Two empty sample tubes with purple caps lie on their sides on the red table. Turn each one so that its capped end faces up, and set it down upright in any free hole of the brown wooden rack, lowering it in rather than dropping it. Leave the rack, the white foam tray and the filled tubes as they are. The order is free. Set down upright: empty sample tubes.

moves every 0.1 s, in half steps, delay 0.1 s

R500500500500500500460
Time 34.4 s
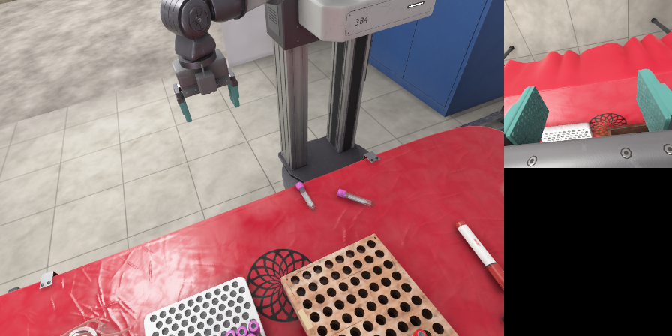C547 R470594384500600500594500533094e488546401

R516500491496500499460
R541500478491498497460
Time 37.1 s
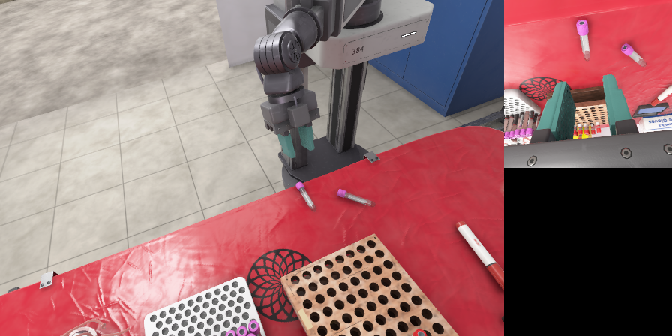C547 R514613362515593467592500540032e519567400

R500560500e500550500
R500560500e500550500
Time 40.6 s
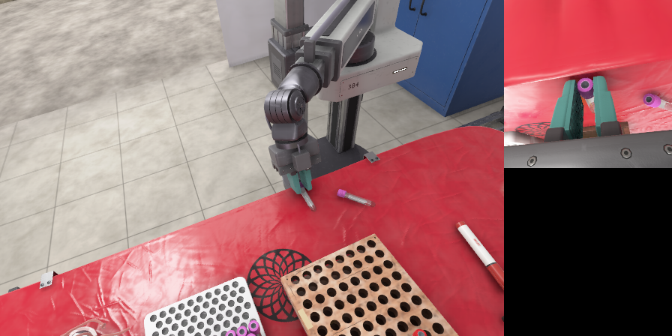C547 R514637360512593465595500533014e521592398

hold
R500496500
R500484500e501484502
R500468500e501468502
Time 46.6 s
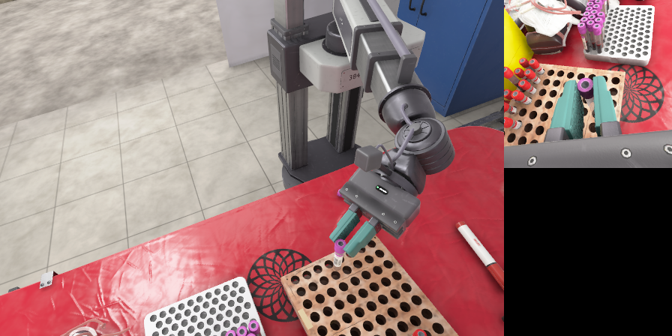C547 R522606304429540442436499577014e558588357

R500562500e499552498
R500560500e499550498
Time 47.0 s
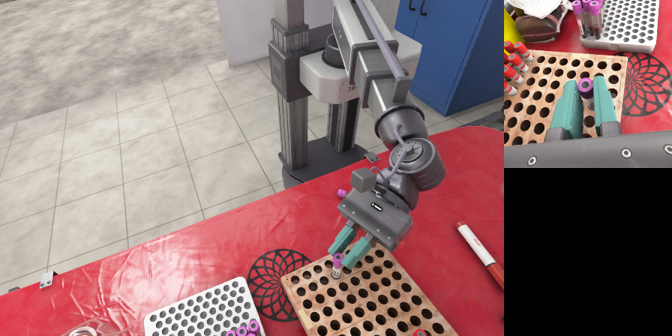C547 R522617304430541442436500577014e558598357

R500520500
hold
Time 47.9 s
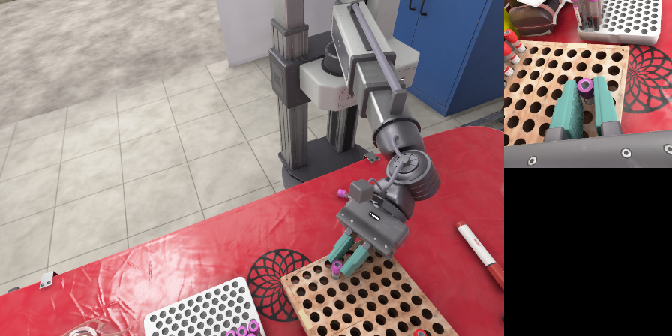C547 R522620304429540442436499577024e558601357

hold
hold
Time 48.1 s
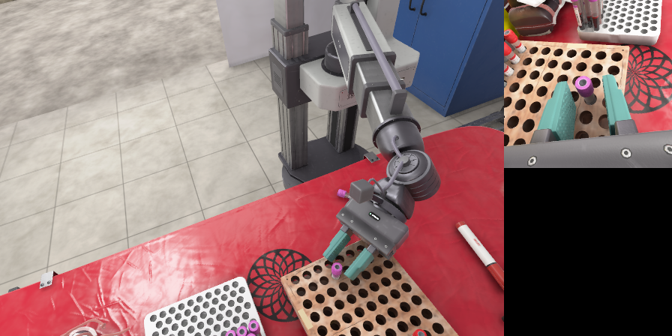C547 R522620304429540442436499577031e558601357

hold
R500498500
R500486500e500486500
R500468500e500468500
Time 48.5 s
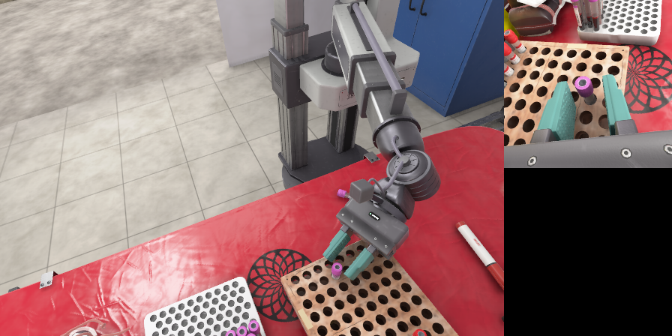C547 R522620304429540442436499577031e558600357

R500450500e500454500
R500440500e503450501
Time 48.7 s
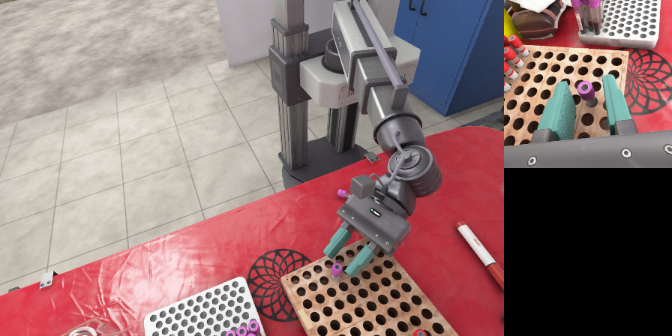C547 R522615304429540442436499577031e558596357

R500438500e503448501
R500444500e501450502
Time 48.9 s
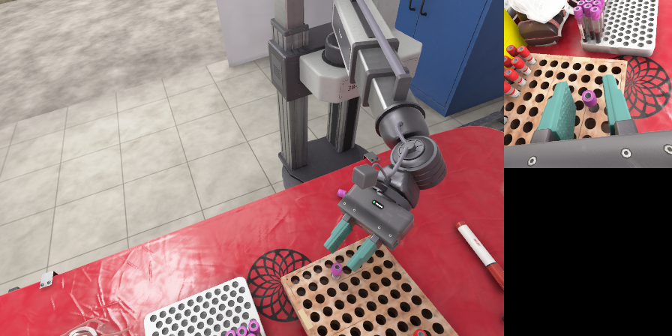C547 R522610304429539442437500577031e558591357

R500456500e499452498
hold
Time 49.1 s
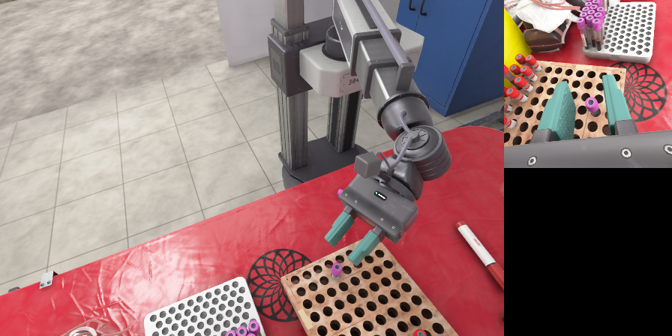C547 R522605304429540442436499577031e558586357

R500492500
hold
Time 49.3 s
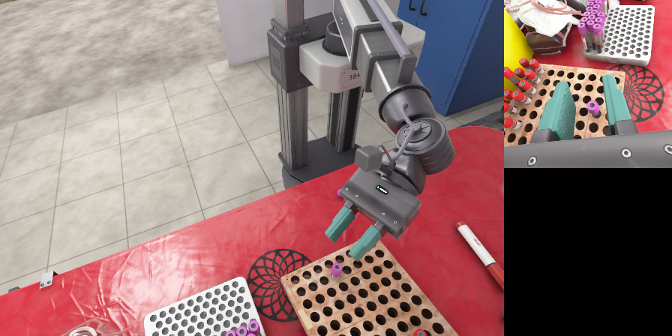C547 R522604304429540442436499577031e558584357

hold
hold
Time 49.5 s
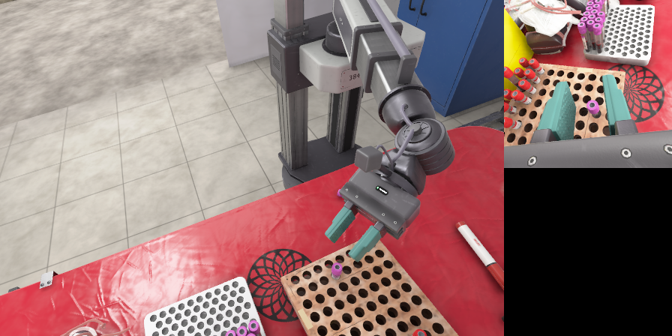C547 R522604304429540442436499577031e558585357

R487510519501506491500
R473522540500512481500
R463534560502516472500
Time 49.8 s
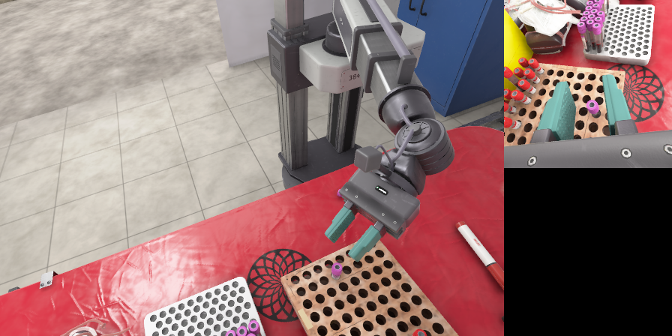C547 R521605306429542444438501579031e556585359

R463542567504520465500
R468546569505522463500
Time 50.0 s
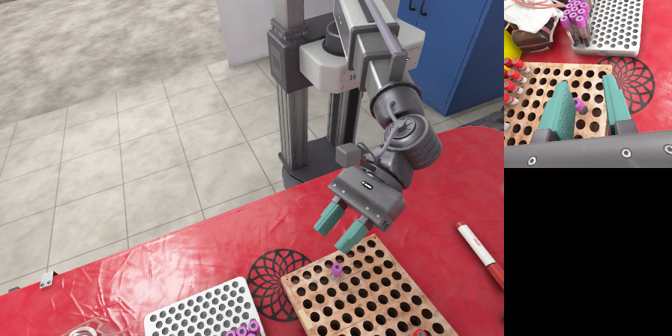C547 R517609312431549448443507582031e552585363

R475544567503522463500
R482542562503522463500
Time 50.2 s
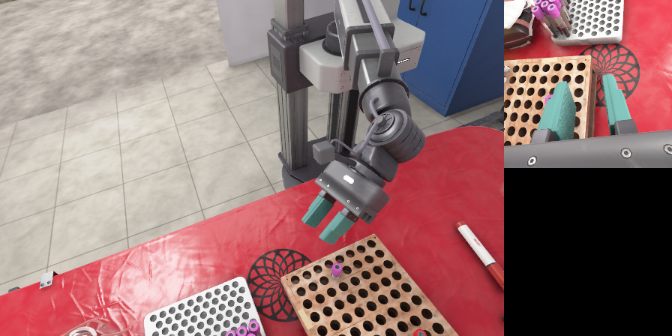C547 R514613318434558453450513586031e549585367

R489542558505522463500
R494542554504522461500
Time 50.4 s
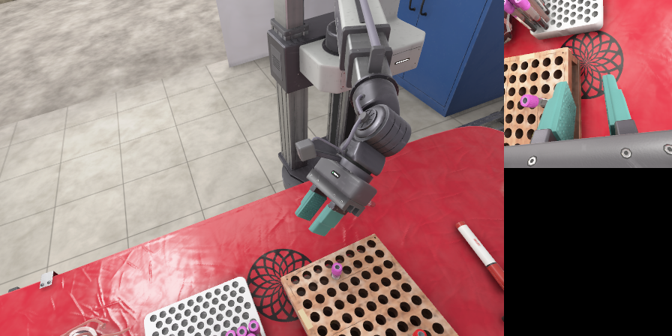C547 R513617324438566458458518589031e546585370

R500538552504522461500
R504534551503522463500
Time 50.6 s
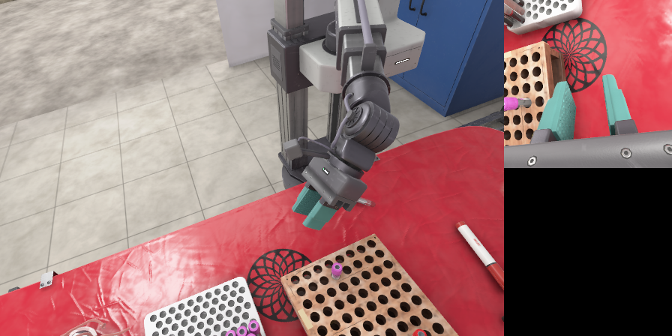C547 R512621329444574463468521592031e543585373

R509532548503522463500
R514532544503522463500
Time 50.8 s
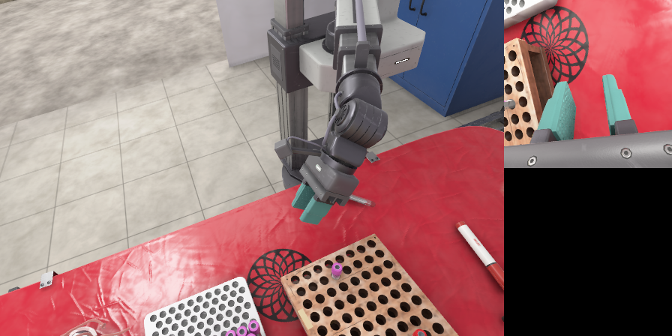C547 R513624334451581468477524594031e541584375

R518530543505522463500
R523526539505522463500
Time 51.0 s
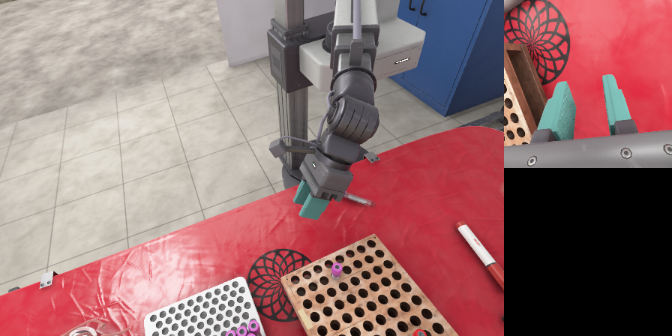C547 R514627338459587472487525596031e540585377

R524522536505522463500
R527518531503522463500
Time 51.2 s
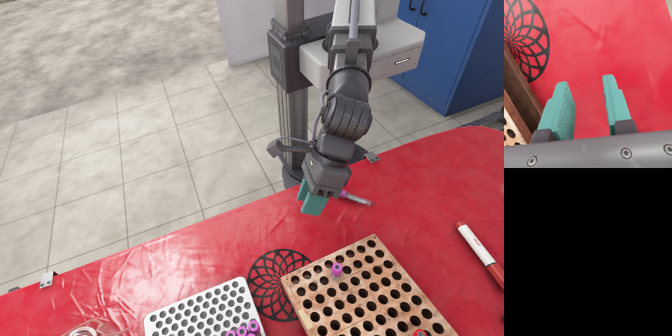C547 R516629342468592475497525597031e538585379

R531514530502522461500
R534512527502522461500
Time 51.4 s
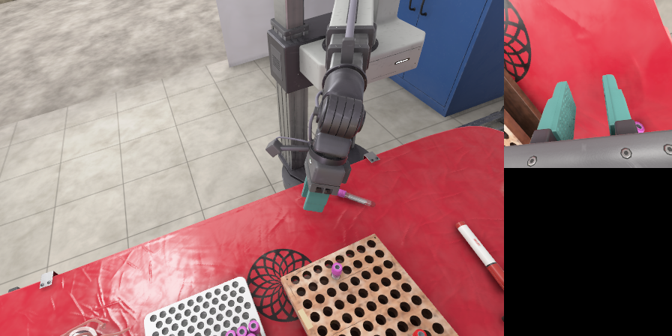C547 R519631345478595478508524597031e536585380

R533508525503520463500
R536506522503520463500
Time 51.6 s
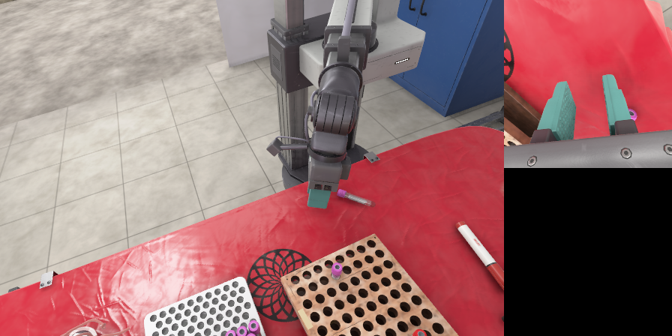C547 R522632348489597480517522596031e535585382

R538502519505522463500
R539498517505522463500
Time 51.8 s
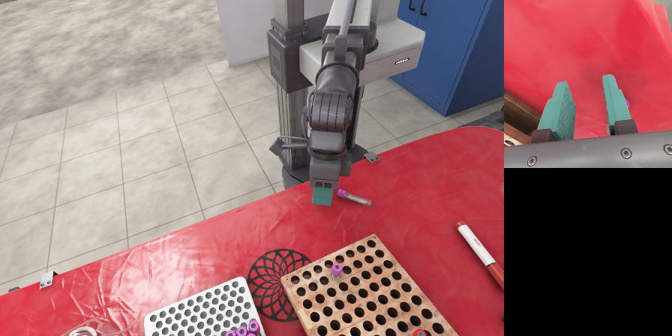C547 R526632350499598481526518595031e534585383

R540494514502522461500
R540492512502522461500
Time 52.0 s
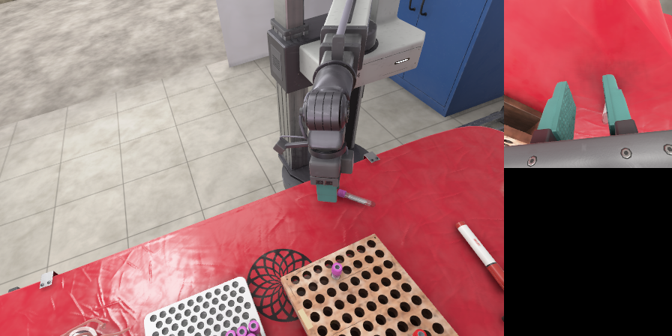C547 R530632351510598482535513593031e533584384

R537490509503520463500
R531490505503516470500
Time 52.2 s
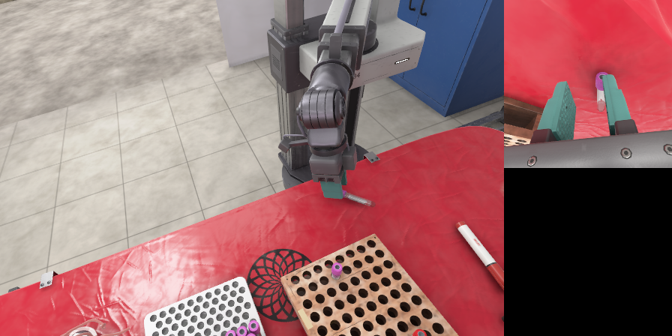C547 R534631353521596482544507590031e531585385

R524488503502512479500
R513492502502508487500
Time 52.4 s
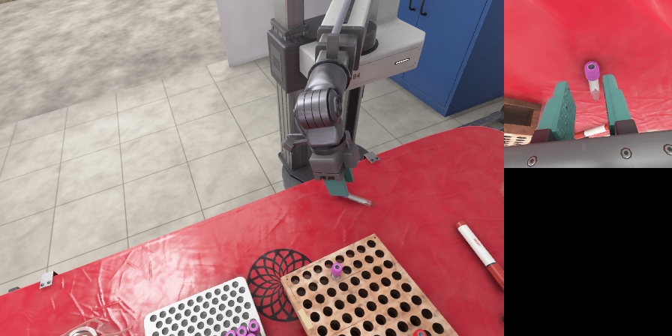C547 R536630353529594481549502587031e531585386

hold
hold
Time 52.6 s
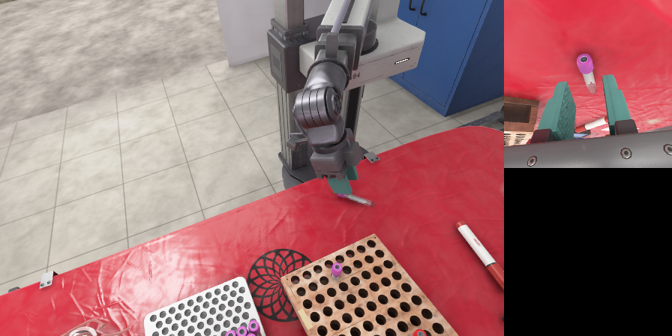C547 R537630353532593481551500586031e531584386

hold
R500506500e500506500
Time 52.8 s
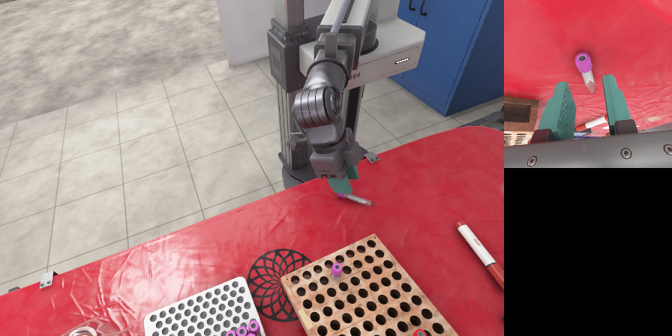C547 R537630353532593481551500586031e531584386

R500520500e500520500
R500534500e500534500
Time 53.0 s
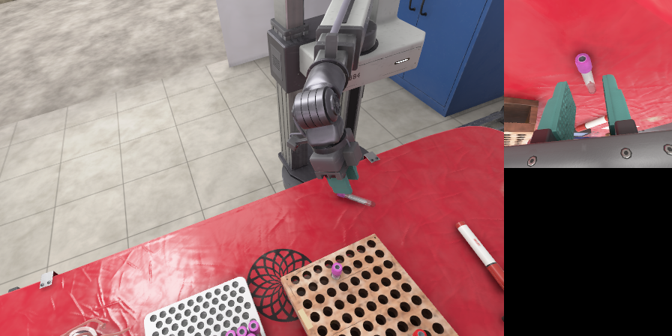C547 R537631353533593481551500586031e531586386

R500542500e500542500
R500538500e500536500
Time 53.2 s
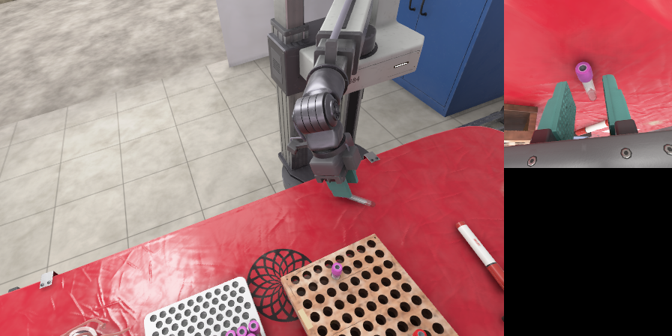C547 R537635353533593481551500586031e531590386

hold
hold
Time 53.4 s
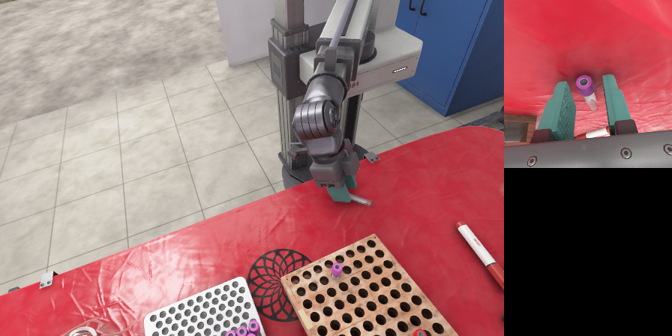C547 R537638353533593481551500586031e531592386

hold
hold
